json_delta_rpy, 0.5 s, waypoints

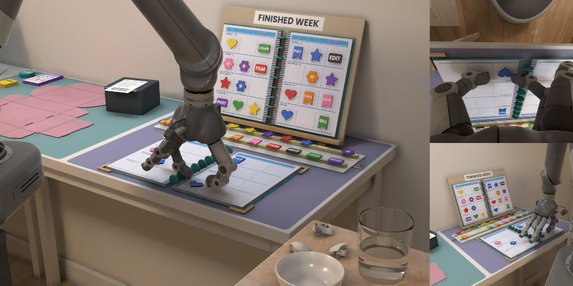R 290 -367 23, 8 5 -100, 43 90 8, 40, tips 0 -34 157, 30 119 162, 0 29 160, -30 121 160. Base. Camera -916 -667 589, 91 20 -36, 21 -98 -2

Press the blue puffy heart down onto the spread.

{"arm": {"position": {"x": -8.6, "y": -13.4, "z": -17.5}, "rotation": {"roll": -2.0, "pitch": 4.0, "yaw": -0.1}, "thumb": {"thumb_x": 0.0, "thumb_y": 0.7, "thumb_z": 0.1}, "index": {"index_x": 0.0, "index_y": 7.1, "index_z": -5.6}, "middle": {"middle_x": 0.0, "middle_y": 0.3, "middle_z": -0.1}, "ring": {"ring_x": 0.0, "ring_y": 1.9, "ring_z": -2.2}}, "base": {"forward": -0.2, "left": 0.0, "turn_left": 0.0}}
